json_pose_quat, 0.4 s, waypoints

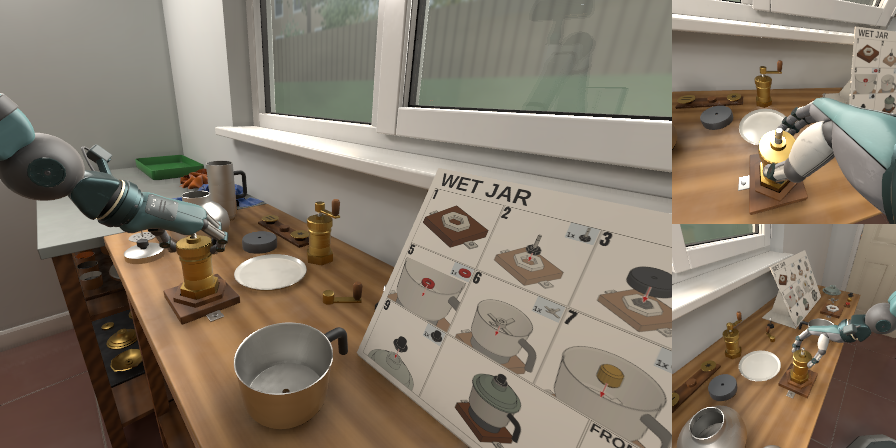R 561 70 905, 31 48 -82, 84 -55 0, 53, tips 13 12 124, 24 80 125, 6 80 125. Base. Camera 399 -480 1152, 62 70 -36, 75 -66 2
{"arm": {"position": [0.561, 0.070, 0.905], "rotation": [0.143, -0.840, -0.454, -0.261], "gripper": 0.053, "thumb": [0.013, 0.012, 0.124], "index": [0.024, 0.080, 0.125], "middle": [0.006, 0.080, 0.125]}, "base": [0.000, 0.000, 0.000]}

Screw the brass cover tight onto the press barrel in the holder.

{"arm": {"position": [0.560, 0.070, 0.905], "rotation": [0.163, -0.838, -0.397, -0.337], "gripper": 0.063, "thumb": [0.014, 0.008, 0.124], "index": [0.025, 0.086, 0.125], "middle": [0.006, 0.086, 0.125]}}
